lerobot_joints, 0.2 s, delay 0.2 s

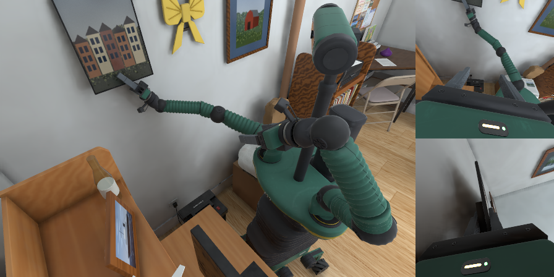R joints 55 71 78 34 -87 -50 47, 682 -554 763, 58 3 82, -26 95 15, 23. L joints 57 52 144 72 153 -90 -17, 347 34 722, 10 -82 -56, -99 -12 -1, 80. Torso joints 615. Base. Camera 671 471 1169, -27 -71 -65, -91 40 -6
{"right_j1.pos": 55.0, "right_j2.pos": 70.5, "right_j3.pos": 77.5, "right_j4.pos": 34.1, "right_j5.pos": -87.3, "right_j6.pos": -49.6, "right_j7.pos": 47.2, "right_grip.pos": 21, "left_j1.pos": 57.1, "left_j2.pos": 51.6, "left_j3.pos": 144.2, "left_j4.pos": 72.0, "left_j5.pos": 152.7, "left_j6.pos": -90.1, "left_j7.pos": -16.6, "left_grip.pos": 73, "t1.pos": 614.7, "forward.pos": 0.0, "left.pos": 0.0, "turn_left.pos": 0.0}

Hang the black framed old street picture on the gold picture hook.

{"right_j1.pos": 56.2, "right_j2.pos": 71.1, "right_j3.pos": 77.9, "right_j4.pos": 36.6, "right_j5.pos": -86.2, "right_j6.pos": -49.9, "right_j7.pos": 45.5, "right_grip.pos": 1, "left_j1.pos": 57.0, "left_j2.pos": 51.6, "left_j3.pos": 144.1, "left_j4.pos": 72.0, "left_j5.pos": 152.7, "left_j6.pos": -90.1, "left_j7.pos": -16.6, "left_grip.pos": 73, "t1.pos": 614.8, "forward.pos": 0.1, "left.pos": 0.0, "turn_left.pos": 0.0}
